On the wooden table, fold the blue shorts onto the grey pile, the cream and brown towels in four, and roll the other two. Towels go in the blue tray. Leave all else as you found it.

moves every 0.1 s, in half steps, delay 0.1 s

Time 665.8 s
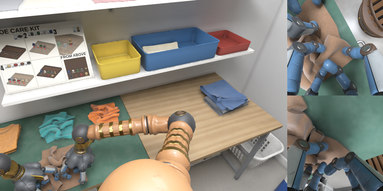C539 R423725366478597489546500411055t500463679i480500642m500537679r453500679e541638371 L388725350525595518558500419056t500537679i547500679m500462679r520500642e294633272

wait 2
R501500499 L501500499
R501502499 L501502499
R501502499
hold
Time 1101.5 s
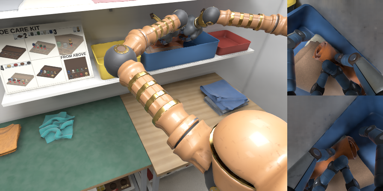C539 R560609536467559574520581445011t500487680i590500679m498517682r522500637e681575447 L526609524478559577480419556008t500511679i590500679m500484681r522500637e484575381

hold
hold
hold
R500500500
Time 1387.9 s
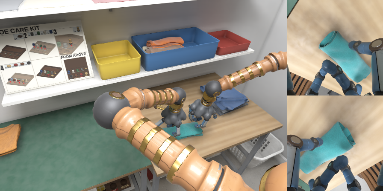C539 R580708438488599511533514407052t500445679i639500661m500517679r522500637e680588426 L543708428502599516467486593077t500560679i640500661m500463677r523500638e481594344

Lm500489501
Rt500495500m500507500 Lm500489501
Lm500489501
Rm500507500 Lm500489500
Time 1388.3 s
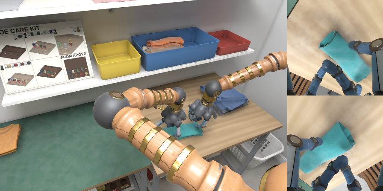C539 R580708438488599511533514407057t500443679i639500661m500520679r522500637e680588426 L543708428502599516467486593090t500560679i640500661m500450679r523500638e481594344

Rm500507500 Lm500492500
Rm500507500
Rm500507499
Rm500507499
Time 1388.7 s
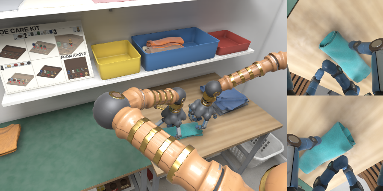C539 R580708438488599511533514407068t500440679i639500661m500528679r522500637e680588426 L543708428502599516467486593099t500560679i640500661m500441679r523500638e481594344

Rm500507499
Rm500508499
Rm500509500
Rm500510501
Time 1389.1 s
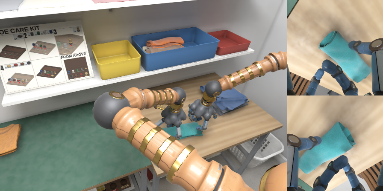C539 R580708438488599511533514407076t500440679i639500661m500536677r522500637e680588426 L543708428502599516467486593099t500560679i640500661m500441679r523500638e481594344

Rm500511501
Rm500512501
Rt500498500m500512501
Rm500512501
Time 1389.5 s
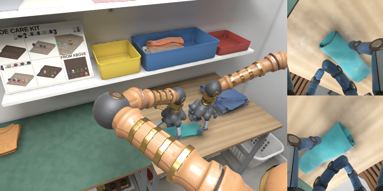C539 R580708438488599511533514407090t500440679i639500661m500549678r522500637e680588426 L543708428502599516467486593099t500560679i640500661m500441679r523500638e481594344

Rt500498500m500511500
hold
Rm500504500
hold
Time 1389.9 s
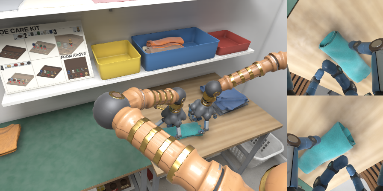C539 R580708438488599511533514407103t500438679i639500661m500561679r522500637e680588426 L543708428502599516467486593099t500560679i640500661m500441679r523500638e481594344

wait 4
R501510504494500497500 L504508510493500498500
R503520511487500493500 L508518520486500497500
R503524514486500491500 L511524526483500497500e536530543
R501526513487500493500 L510526524484500498500
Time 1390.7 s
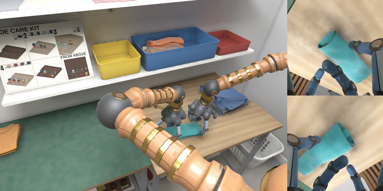C539 R580710439491599506533509406104t500438679i639500661m500562679r522500637e678591427 L544710430503599511467491594099t500560679i640500661m500441679r523500638e483597347

R503530506492500497500 L504530513492500500500
R501534499 L503534500497500500500
R500532497500500500500 L500532497
R500536497499500499500 L500534497500500500500
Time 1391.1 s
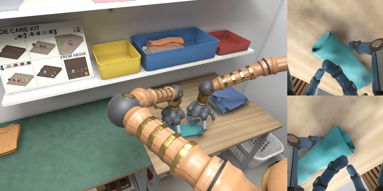C539 R580717441494600499534501406104t500438679i639500661m500562679r522500637e676597427 L545717433505600502467500594099t500560679i640500661m500441679r523500638e489603352

R501538499 L500536497e511528511
R501534501500502500500e487530498 L500534500e513526513
R501518499e489514500 L503518500500500500500e507518504
R501500499500500500500e489504500
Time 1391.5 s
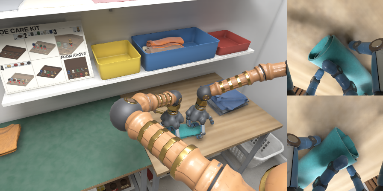C539 R580726441495600498533499406104t500438679i639500661m500562679r522500637e674604427 L545726433505600502467500594099t500560679i640500661m500441679r523500638e490608354

L501498496
hold
hold
hold
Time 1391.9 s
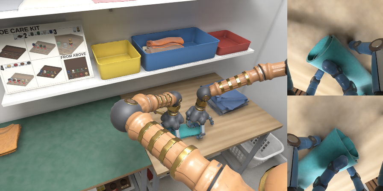C539 R580726441495600498533499406104t500438679i639500661m500562679r522500637e673604427 L545726433505600502467500594099t500560679i640500661m500441679r523500638e490609354

R500500497 Lt500484501m500509501
hold
Lt500486500m500510501
Lm500511499
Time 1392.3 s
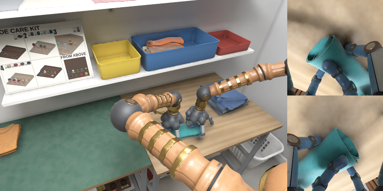C539 R580726441495600498533499406104t500438679i639500661m500562679r522500637e673604427 L545726433505600502467500594079t500546680i640500661m500448680r523500638e490609354

hold
hold
hold
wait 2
Rt500517500m500491501
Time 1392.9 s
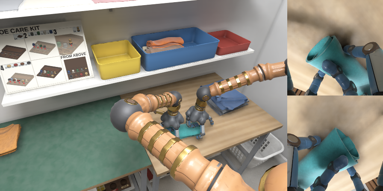C539 R580726441495600498533499406104t500438679i639500661m500562679r522500637e673604427 L545726433505600502467500594067t500543679i640500661m500456679r523500638e490609354

hold
Rt500516500m500490501
Rm500489500
Rm500489499
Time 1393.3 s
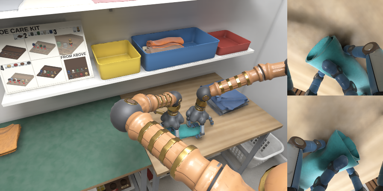C539 R580726441495600498533499406080t500454679i639500661m500554680r522500637e673604427 L545726433505600502467500594067t500543679i640500661m500456679r523500638e490609354

Rm500491499
hold
hold
hold
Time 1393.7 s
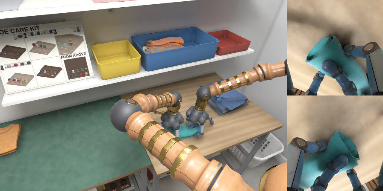C539 R580726441495600498533499406067t500457679i639500661m500544679r522500637e673604427 L545726433505600502467500594067t500543679i640500661m500456679r523500638e490609354

Lt500492500m500507500
Lt500489501m500507501
Lt500488501m500507501
Lt500488499m500507501
Lm500508501
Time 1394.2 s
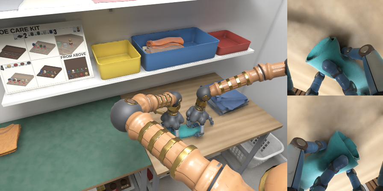C539 R580726441495600498533499406067t500457679i639500661m500543679r522500637e673604427 L545726433505600502467500594053t500534680i640500661m500462680r523500638e490609354

Lm500509500
Lm500511498
hold
hold
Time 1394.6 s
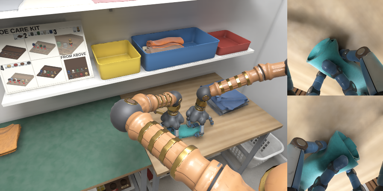C539 R580726441495600498533499406067t500457679i639500661m500543679r522500637e673604427 L545726433505600501467500594039t500527680i640500661m500469681r523500637e490609354

Rt500511501m500493501
hold
Rt500513500m500493501
Rt500515498m501492500
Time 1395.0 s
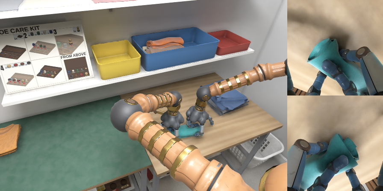C539 R580726441495600498533499406056t500464680i639500661m499540680r522500637e673604427 L545726433505600501467500594037t500527680i640500661m500471681r523500637e490609354

Rt500511498m501491499
Rt500505498m501490498
Rt500501499m501490498
hold
